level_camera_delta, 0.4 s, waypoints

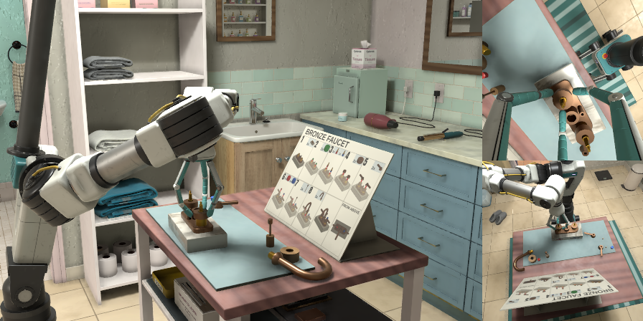R -110 481 1353, 0 100 -1, -79 0 61, 46, tips 0 -28 198, 26 14 199, -27 15 199. Base. Camera 581, 0 25 97, 100 1 0

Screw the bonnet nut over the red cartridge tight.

R501500502500390500505t500497501i501501500m500500500 B500500500
